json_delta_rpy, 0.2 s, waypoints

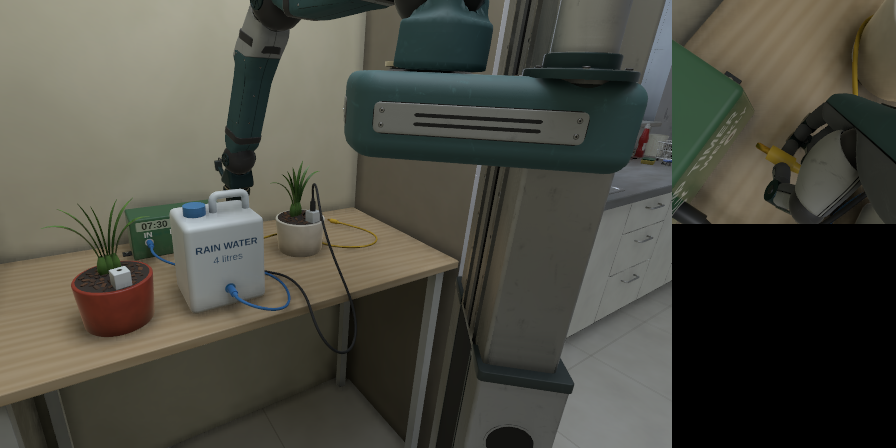R 540 -330 49, 63 25 -74, -54 -54 -64, 1, tips 17 36 105, 18 59 107, 7 45 62. Base. Camera 86 575 466, 14 -92 -35, -98 -17 4

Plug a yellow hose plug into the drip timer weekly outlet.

{"arm": {"position": {"x": 8.1, "y": 5.0, "z": -14.8}, "rotation": {"roll": -3.1, "pitch": -6.6, "yaw": -3.3}, "grip": 0.00, "thumb": {"thumb_x": 3.0, "thumb_y": 13.5, "thumb_z": -6.5}, "index": {"index_x": 2.5, "index_y": -13.5, "index_z": -7.5}, "middle": {"middle_x": 0.0, "middle_y": 0.0, "middle_z": 0.5}}, "base": {"forward": -0.1, "left": 0.0, "turn_left": 0.0}}
